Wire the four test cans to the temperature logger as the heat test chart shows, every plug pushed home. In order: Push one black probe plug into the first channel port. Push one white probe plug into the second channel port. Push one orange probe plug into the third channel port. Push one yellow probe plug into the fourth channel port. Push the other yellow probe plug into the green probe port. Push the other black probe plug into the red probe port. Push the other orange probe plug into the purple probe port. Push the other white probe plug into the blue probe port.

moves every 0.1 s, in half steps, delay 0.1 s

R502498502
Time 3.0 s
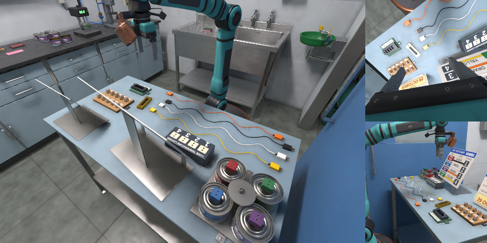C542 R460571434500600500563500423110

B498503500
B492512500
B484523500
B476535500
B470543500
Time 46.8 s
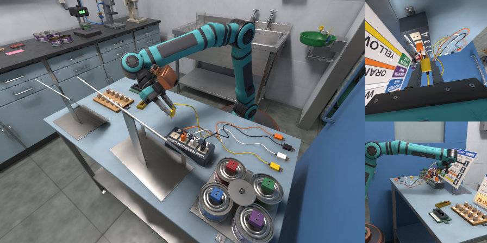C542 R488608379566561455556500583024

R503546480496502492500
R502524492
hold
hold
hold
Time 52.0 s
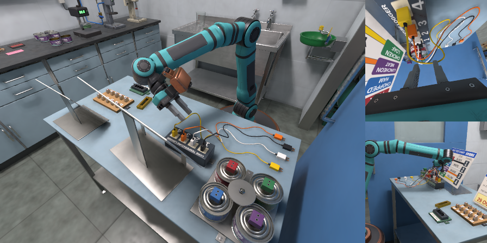C542 R506604370569556454556500583035

R658486448
R658496448502502504500
R658506448502502504500
R658516450502502506500
R656528450502500504500
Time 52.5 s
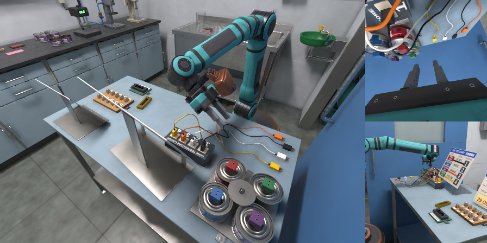C542 R540601358567559455556500583035

R652540451502500504500
R646552453
R638564455502500504500
R620574462
R597580469
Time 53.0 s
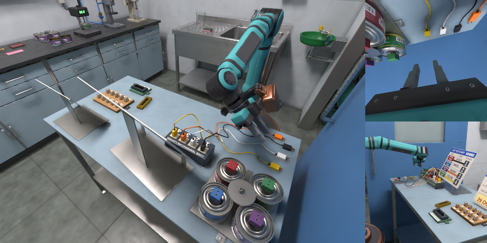C542 R572610348565562456556500583035

R567578479
R543568488
R522554495
R510536500
R502518502
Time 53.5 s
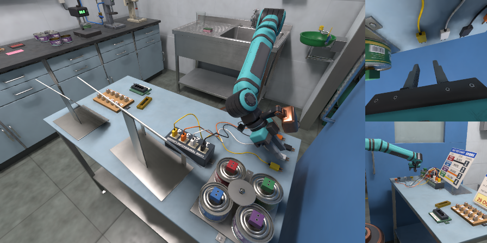C542 R587626343565562456556500583035

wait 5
R500496504
hold
hold
hold
R500512504
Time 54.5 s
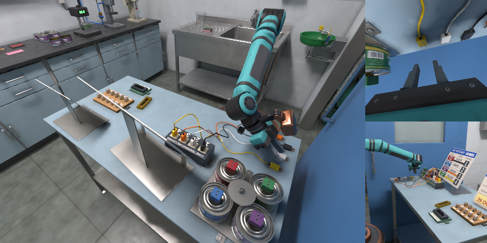C542 R587629343565562456556500583035

R500528504
R500550504
R500560502498502498500
R500560502
R500552502
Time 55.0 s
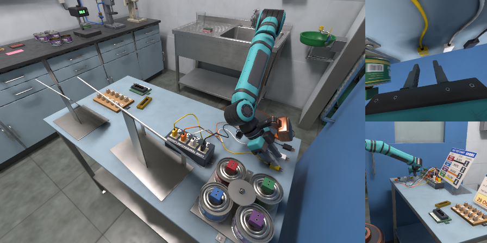C542 R587638343565562456556500583035

R500538502500500500500
R500526502
R500512504
R500504504
hold
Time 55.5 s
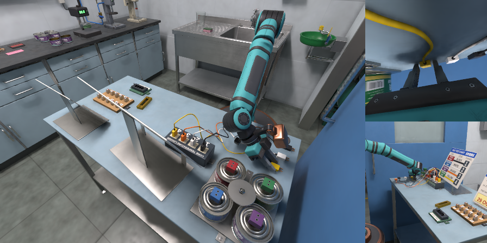C542 R587645343565562455557500582035

hold
R500498502500500500465
hold
hold
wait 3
R500478502
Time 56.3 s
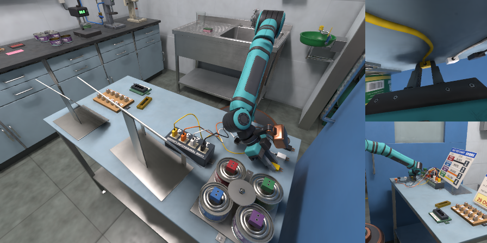C542 R587645343565562455557500582024

R500458502502502498500
R502430504512510493500
R502414506525522487500
R500408504543540476500
R498408502557554469500
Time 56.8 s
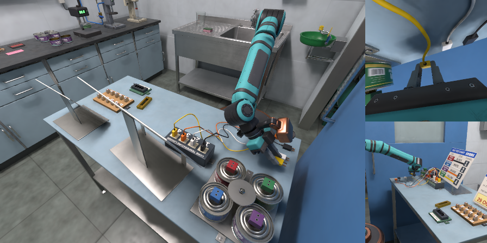C542 R588634343564563456563489577024

R494418496564562463500
R492426490568568463500
R485434485570570461500
R485438481570574461500
R481446479570574461500
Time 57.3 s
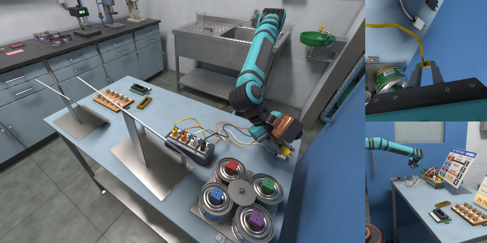C542 R586617341561567458579443524024

R481450475570576463500
R477454473570576463500
R476456469568578463500
R474462467568580465500
R472466463566580465500
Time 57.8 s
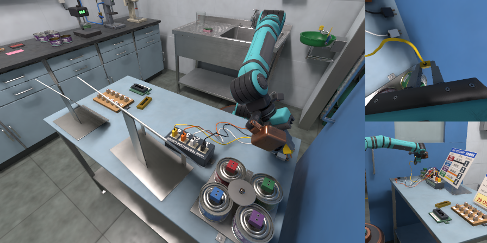C542 R581608335558572461551431449024

R470468459566580465500
R468472455564580465500
R464480452564582467500
R461486448561580469500
R461496446557574471500
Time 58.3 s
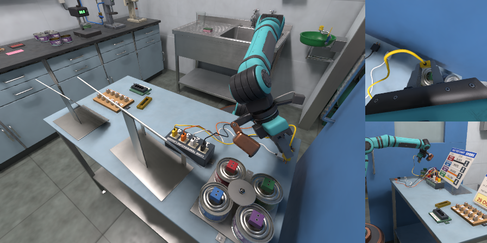C542 R574602325554576464490463408024

R461508446549566474500
R466524452539554480500
R470534461527540485500
R479536473516524491500
R487530485508514496500
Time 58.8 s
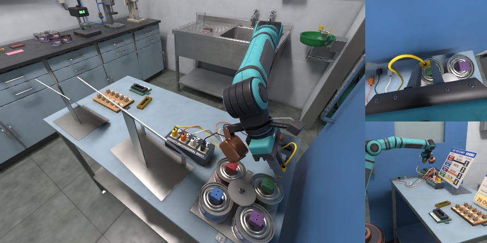C542 R566607314551579466447497415024

R494520494
hold
hold
hold
hold
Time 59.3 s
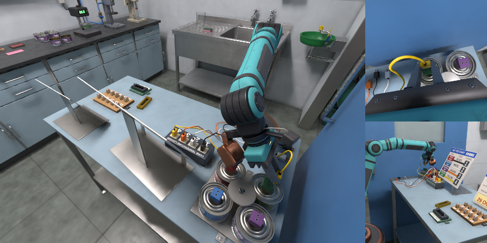C542 R565610312551579466444500417024

hold
hold
R498500506
R496502508502500500500
R494506510
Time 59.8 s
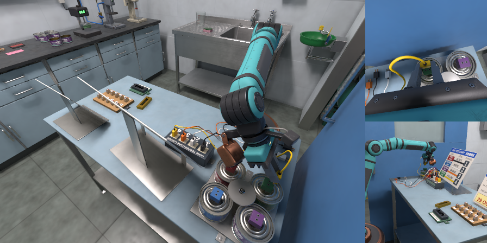C542 R565611312551579466444500417024

R494506510502500498500
R496508508
R496508508
R498508506
R498510506
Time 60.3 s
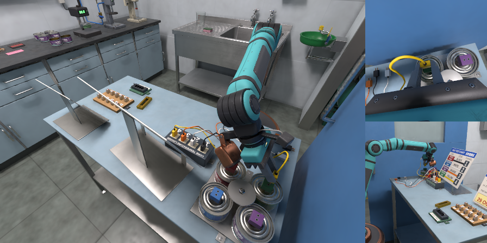C542 R564613314552579467444501417024

R500510504
R500510504
R500510502
R500510502
R500510502
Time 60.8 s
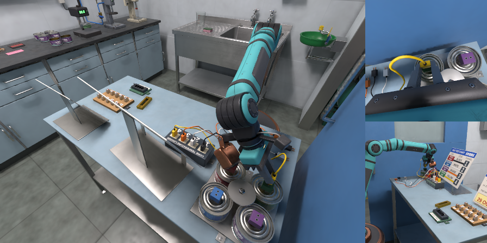C542 R564616314551579467444502417024

R502512502
R502514502
R502516502
R500516502
R500520502502500500500
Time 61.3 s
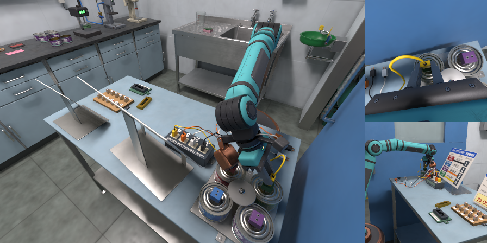C542 R564617314552579466444501417024

R500522502
R502524502
R502524502
R500498502500500500500
R500498502502500502500
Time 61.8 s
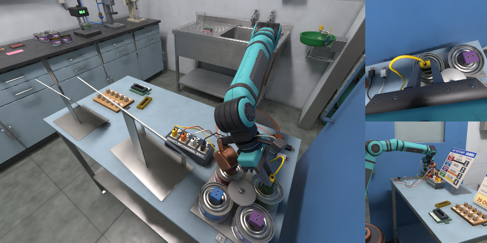C542 R564619314552578465444501417024

hold
hold
hold
hold
R500498502500500500511
hold
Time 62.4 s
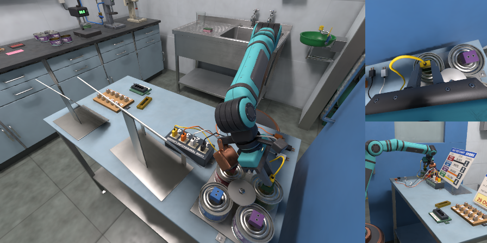C542 R564619314552579466443502418024

hold
R500484504500500502500
R498466506
R496436508
R495410514
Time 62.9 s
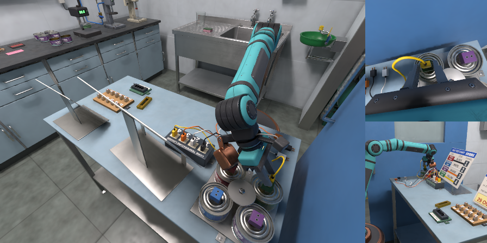C542 R563616314551579466443502418035

R512390533502498500500
R537382558502498502500
R568404587502498504500
R593434610502498506500
R606480621504498508500
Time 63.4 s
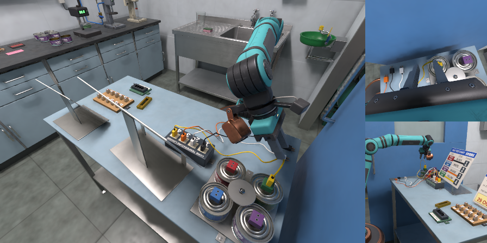C542 R570595325550580468444502417035

R610510623504498508500
R610540617504496510500
R606558613504496510500
R599580605504496508500
R593594600504498508500
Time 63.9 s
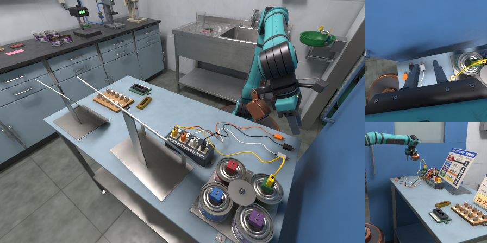C542 R594600350545584471446500416035

R580604586504498506500
R565606571504498506500
R544600550502498504500
R530590535
R517568521
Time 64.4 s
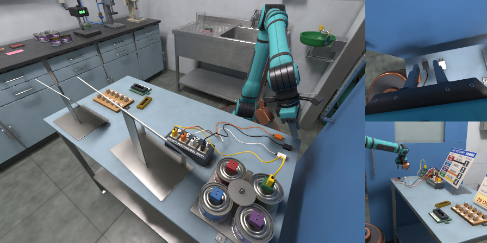C542 R609623365542587473447500415035

R509548512
R504526506
R500512504
hold
R500498502
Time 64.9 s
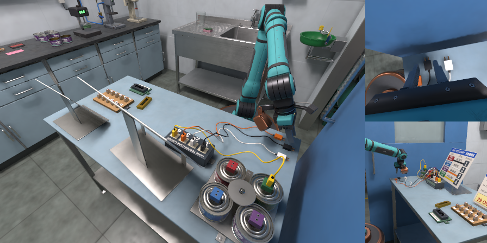C542 R610632367542587474447500415035

hold
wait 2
R500516502
R500536504500502500500
R500556504
R500562504
